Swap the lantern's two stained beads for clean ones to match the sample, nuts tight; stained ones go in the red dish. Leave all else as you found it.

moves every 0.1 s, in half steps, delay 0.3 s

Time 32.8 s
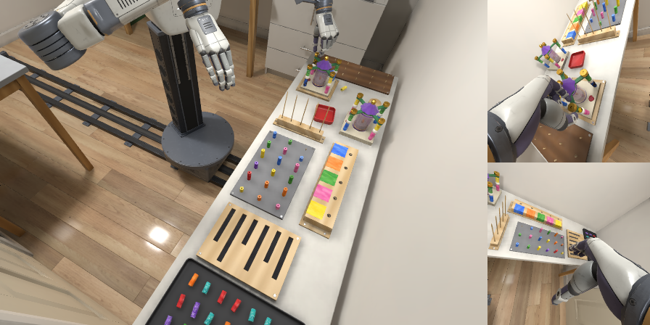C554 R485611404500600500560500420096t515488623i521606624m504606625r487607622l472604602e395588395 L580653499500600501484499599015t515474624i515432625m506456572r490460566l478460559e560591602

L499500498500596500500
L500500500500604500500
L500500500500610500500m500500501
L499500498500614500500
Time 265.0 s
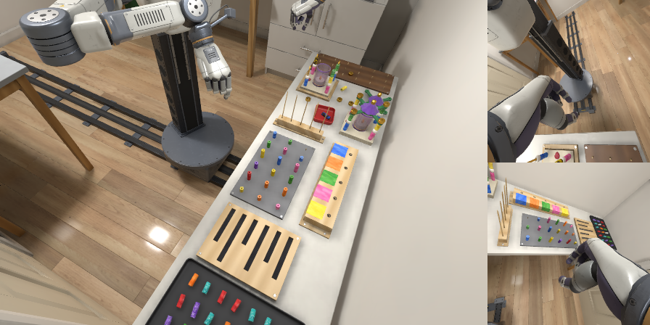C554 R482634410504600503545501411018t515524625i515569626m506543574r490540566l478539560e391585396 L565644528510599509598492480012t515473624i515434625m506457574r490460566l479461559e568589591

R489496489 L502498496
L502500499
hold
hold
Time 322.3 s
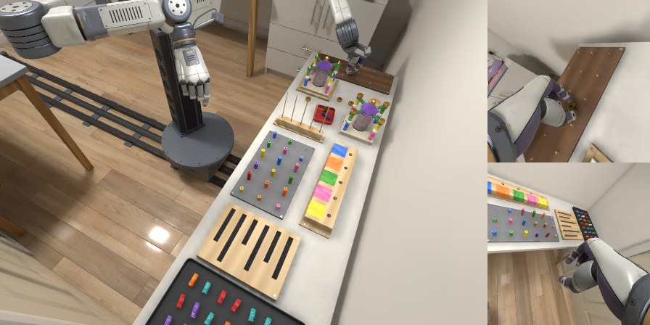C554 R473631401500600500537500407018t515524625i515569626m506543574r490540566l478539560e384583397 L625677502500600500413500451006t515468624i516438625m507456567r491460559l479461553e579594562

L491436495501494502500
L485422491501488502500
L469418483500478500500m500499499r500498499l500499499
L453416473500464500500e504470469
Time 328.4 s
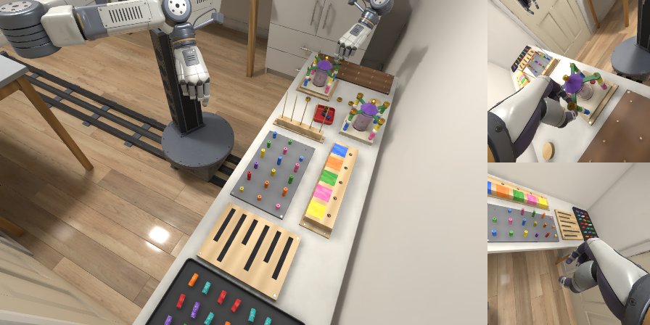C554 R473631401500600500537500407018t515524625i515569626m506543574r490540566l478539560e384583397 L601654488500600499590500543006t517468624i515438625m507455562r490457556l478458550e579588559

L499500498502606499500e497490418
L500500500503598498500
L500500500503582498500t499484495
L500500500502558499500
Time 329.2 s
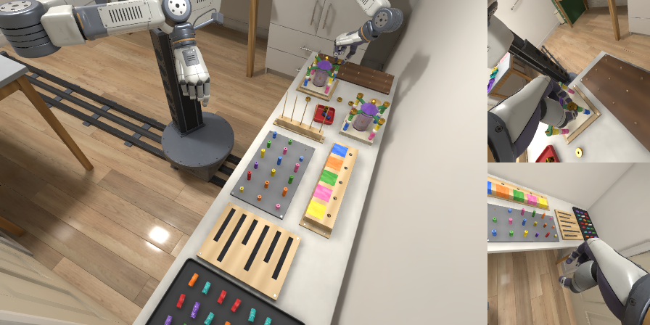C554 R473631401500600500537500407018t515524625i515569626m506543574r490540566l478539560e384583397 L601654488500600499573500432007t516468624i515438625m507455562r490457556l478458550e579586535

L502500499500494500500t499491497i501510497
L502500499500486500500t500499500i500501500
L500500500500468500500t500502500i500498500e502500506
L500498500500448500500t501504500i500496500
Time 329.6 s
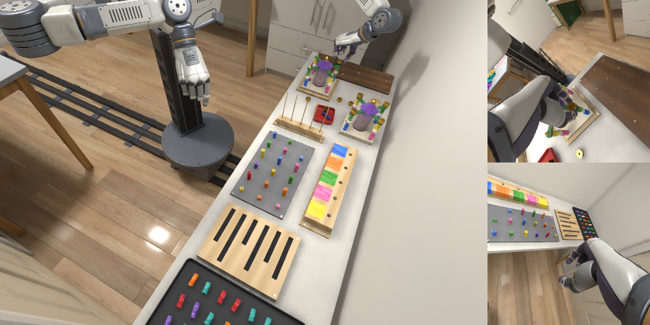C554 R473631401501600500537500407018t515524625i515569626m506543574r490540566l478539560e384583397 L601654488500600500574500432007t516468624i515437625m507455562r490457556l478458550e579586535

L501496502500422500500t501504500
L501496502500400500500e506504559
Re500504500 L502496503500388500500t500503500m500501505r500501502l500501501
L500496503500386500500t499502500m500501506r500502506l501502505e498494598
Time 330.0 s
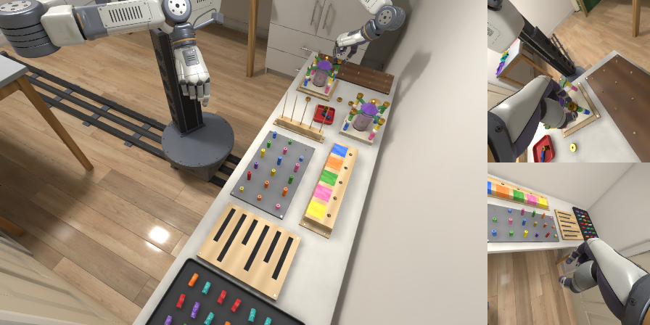C554 R473631401501600500537500407018t515524625i515569626m506543574r490540566l478539560e384583398 L601654488500600500593500463012t516472624i515434625m507455562r490457556l478458550e580587539

L500496503498386501500m500500506r500502504l500502504
L500494500497384500500m499499504r500503504l501502506
L500498500497384500500m500500502r500502504
L498498501499388498500m500500502l501500504
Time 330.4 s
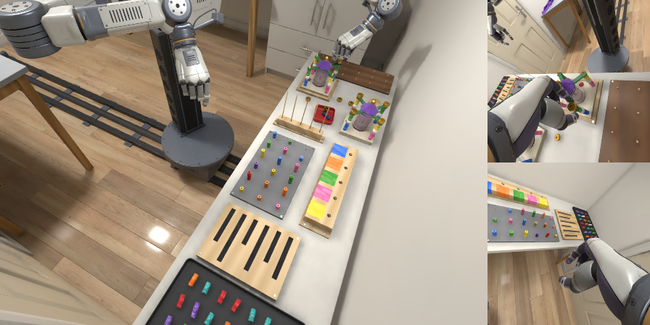C554 R473631401501600500537500407018t515524625i515569626m506543574r490540566l478539560e384583397 L601653488500600501591499542015t516474624i515433625m507456568r490459560l478460554e579586557

L498498501499398498500m500500502l500500502
L499498498497410500500m500500502r500500502
L499500498497416500500m500500502r500499501
L499500498500422500500r500499501
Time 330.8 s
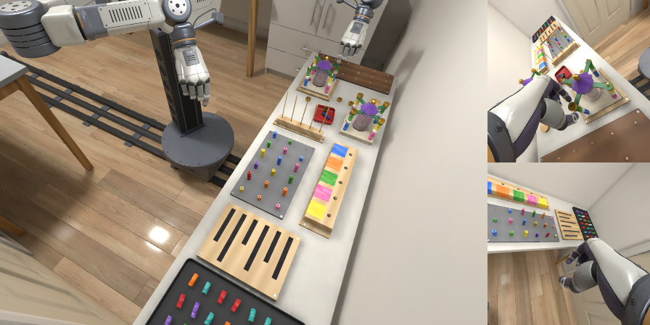C554 R473631401501600500537500407018t515524625i515569626m506543574r490540566l478539560e384583397 L601653488500600501533499594015t515474624i515432625m507455571r490461564l479461559e574588579

L497500500500426500500m500500502r500499501
L500500500500426500500
L500500500500426500500m500501501
L500500500500426500500
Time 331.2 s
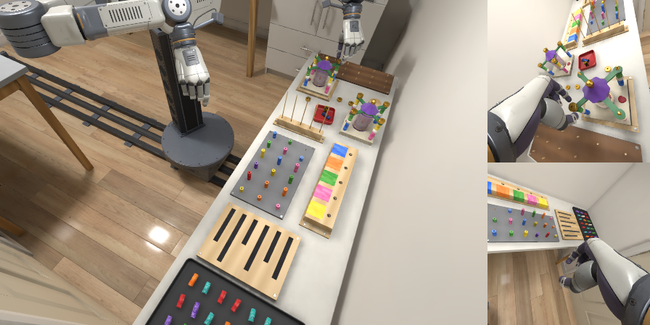C554 R473631401500600500537500407018t515524625i515569626m506543574r490540566l478539560e384583397 L601653488500600501471499596015t515474624i515432625m507456573r490460566l478461559e570589587

L502500499499424498500e508492481
L502500499499416498500
L502500499500408500500e523482444
L502502499500398500500
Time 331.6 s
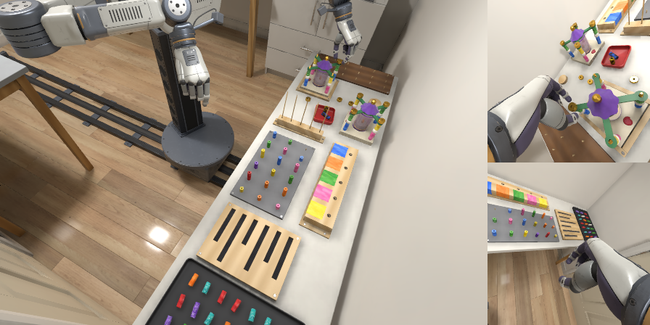C554 R473631401500600500537500407018t515524625i515569626m506543574r490540566l478539560e384583397 L601653488500600500426500567015t515474624i515433625m507456574r490460566l478461559e570589587

L503500498502390499500
L500502497503388500500e530482393
L500504500501386502500
L500504500503384500500e515490389
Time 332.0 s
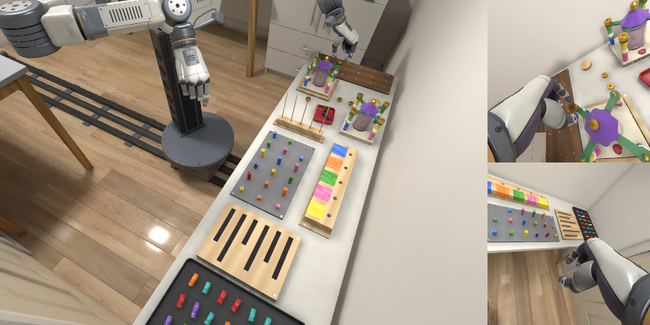C554 R473631401500600500537500407018t515524625i515569626m506543574r490540566l478539560e384583397 L601653488500600499400500509015t515474624i515433625m507456574r490460566l478461559e576585573

L498504501503384500500
L499502498503400500500
L500502500501420502500
L500502500501450502500e499502470
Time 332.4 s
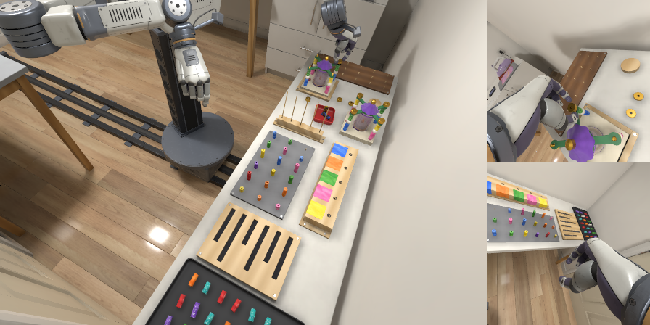C554 R473631401500600500537500407018t515524625i515569626m506543574r490540566l478539560e384583397 L601654488501600499425500434015t515474624i515433625m507456574r490460566l478461559e580584551

Re500502500
L498502501500496500500
hold
L500498500
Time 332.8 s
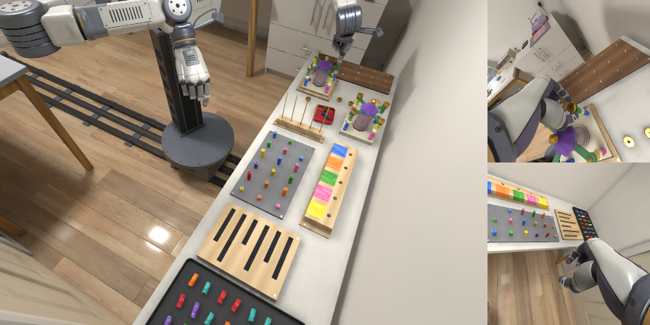C554 R473631401501600500537500407018t515524625i515569626m506543574r490540566l478539560e384583397 L601654488500600500457500410015t515474624i515433625m507456574r490460566l478461559e580585543

Lt500495500i500504500
hold
Lt500495500i500505500
Lt499498500i500505500
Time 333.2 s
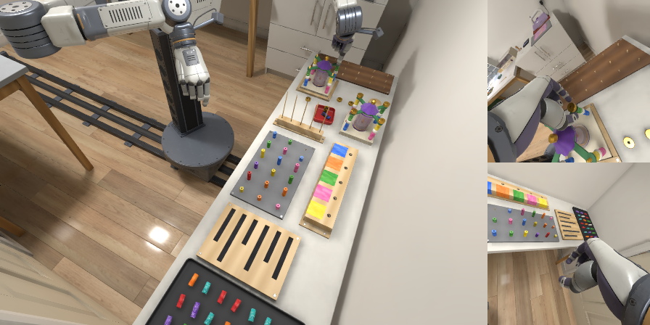C554 R473631401501600500537500407018t515524625i515569626m506543574r490540566l478539560e384583397 L601654488500600500457500410013t515473624i515433625m507457574r490460566l478461559e580586544

Lt500495499i501504499
Lt501489497i502510497m500500497r500500497l501499498
Lt502483494i503515494
Lm500500497r500500497l501499497
L500500500500506500500t501483495i502516495m500500497r500500497
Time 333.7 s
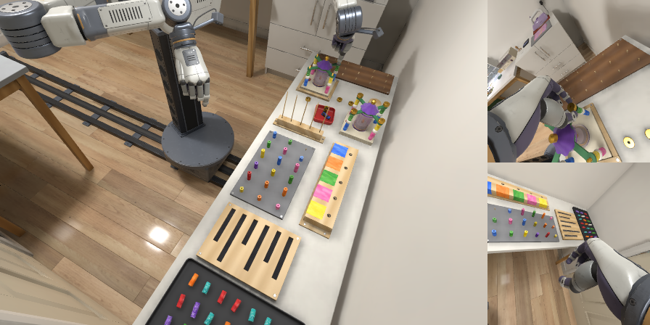C554 R473631401500600500537500407018t515524625i515569626m506543574r490540566l478539560e384583397 L601654488500600500456500410008t515470625i516438625m507457574r490460566l478461559e580586544

L500500500500528500500t501483495m500500497r500500497l500500498e500488513
L500500500500554500500m500500497r500500497l500500498
L500500500500580500500i502516494m500500497r500500497l500500498
L501500502500596500500
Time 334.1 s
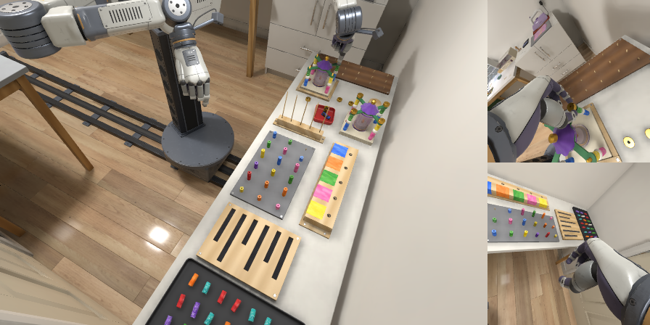C554 R473631401500600500537500407018t515524625i515569626m506543574r490540566l478539560e384583397 L601654488500600500453500412006t516469624i516438625m507456569r490460562l479460556e580585545

L501500502498604501500m500500497r500499497l500499498
L500500500498606501500e486500599
L500500500500604500500
L500500500500604500500m500499498r499499499l500499498
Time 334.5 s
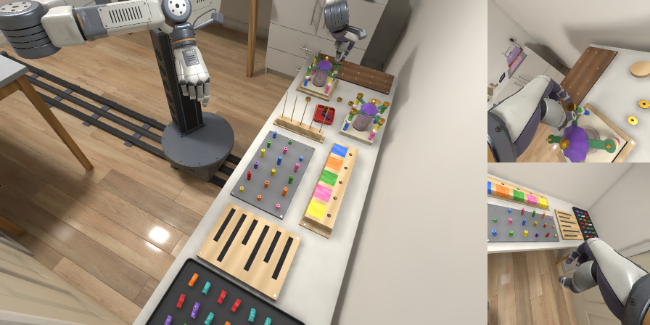C554 R473631401501600500537500407018t515524625i515569626m506543574r490540566l478539560e384583397 L601654488500600500412500453006t516469624i515439625m507456566r490460559l479460554e579584559

L500500500500606500500
L500500500497602500500
L501500502497592500500r500498499
L501500502498584501500
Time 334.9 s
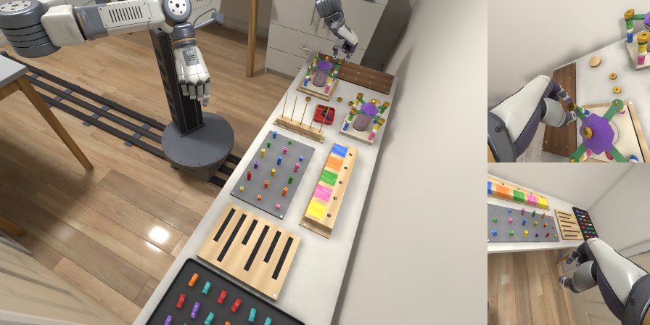C554 R473631401501600500537500407018t515524625i515569626m506543574r490540566l478539560e384583397 L601654488500600501404499527006t516469624i515439625m507456564r490458557l478458551e574586578

L501500502498578501500
L501500502498574501500
L501500502498572501500
L501500502498572501500
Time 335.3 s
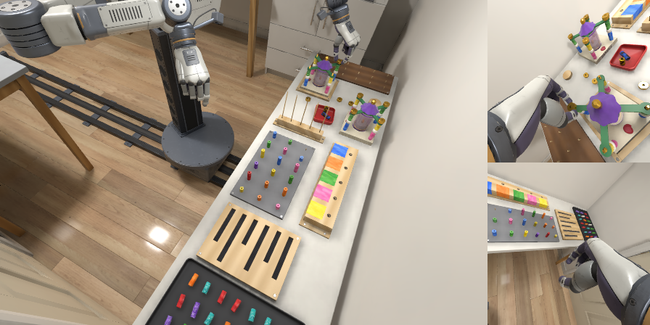C554 R473631401501600500537500407018t515524625i515569626m506543574r490540566l478539560e384583397 L601654488500600501441499580006t516468624i515438625m507455563r490457556l478458551e570589588

L502500499500574500500t499486495i502515495
L502500499500578500500t499485495i503517494
L502500499500586500500t499484495
L502500499501598502500
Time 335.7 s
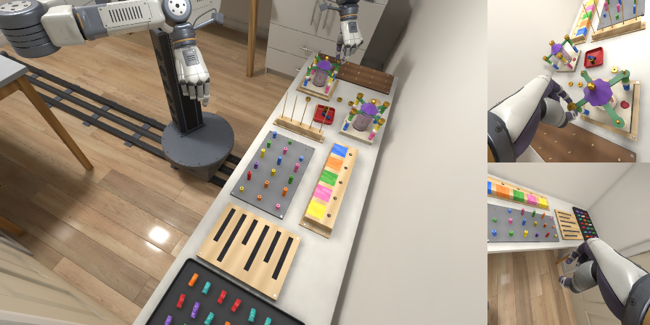C554 R473631401501600500537500407018t515524625i515569626m506543574r490540566l478539560e384583397 L601654488500600500496500600006t517468624i515438625m507455563r490457556l478458550e571588586

Re501500502 L502500499501606502500e531496413
L500500500501606502500
L500498500500608500500
L500500500501608502500e514498395
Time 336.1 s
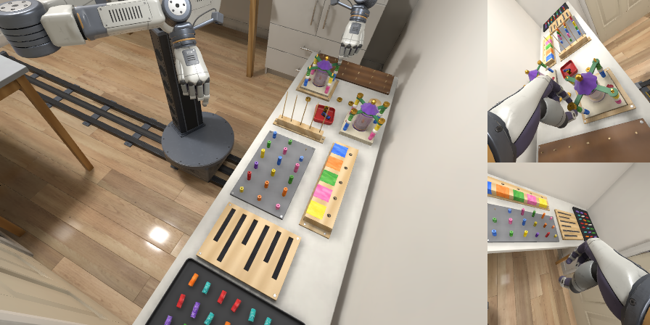C554 R473631401500600500537500407018t515524625i515569626m506543574r490540566l478539560e384583397 L601654488500600500551499586006t517468624i515438625m507455563r490457556l478458550e576588572

Re499508498 L500500500503608500500
L502500499503606500500
L502500499503606500500e497494411
L500500500502604499500
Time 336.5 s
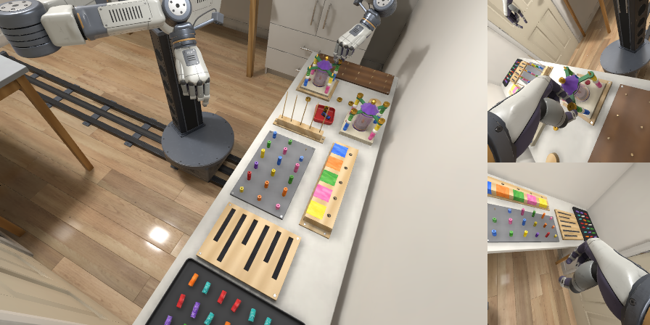C554 R473631401500600500537500407018t515524625i515569626m506543574r490540566l478539560e384583397 L601654488500600499596500527006t516468624i515438625m507455563r490457556l478458550e580588552

L500500500502592499500
L500500500504576499500e493488465
L500500500504548499500
L502498499502520499500
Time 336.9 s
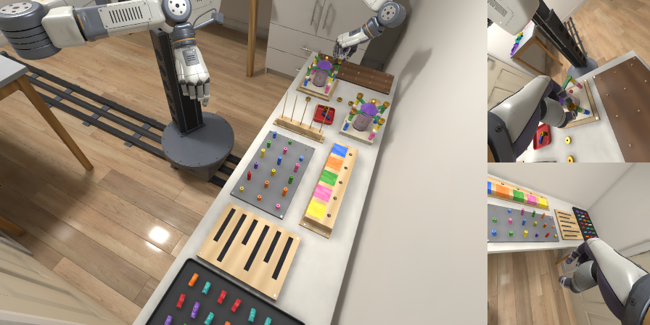C554 R473631401500600500537500407018t515524625i515569626m506543574r490540566l478539560e384584397 L601654488500600499589500455006t516468624i515438625m507455563r490457556l478458550e579587538

Lt499489496i502513496
L501500502t498491497i501510497
Lt499490497i502512496
L500500500500498500500t499493498i501508498
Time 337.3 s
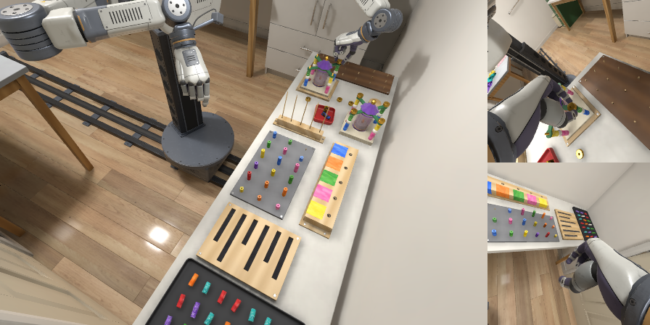C554 R473631401501600500537500407018t515524625i515569626m506543574r490540566l478539560e384584397 L601654488500600500573500431006t516468624i515438625m507455563r490457556l478458550e579586535

L500500500500492500500t500499500i500501500
L500500500500480500500t501501500i500498500
L500498500500464500500t501503500i500496500
L500498500500442500500t501504500i500496500
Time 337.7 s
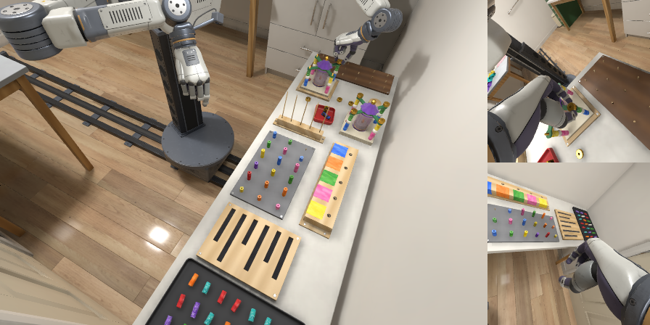C554 R473631401501600500537500407018t515524625i515569626m506543574r490540566l478539560e384584397 L601654488500600500573500432007t515469624i515437625m507455563r490457556l478458550e579586535

L500496500500414500500e505504542
L501496502500394500500t500502500m500501505r500501502l500501501
L501496502500386500500t499501500m500501506r500502506l501502505
L500496500498386501500m499500506r500502504l500502504e496498599
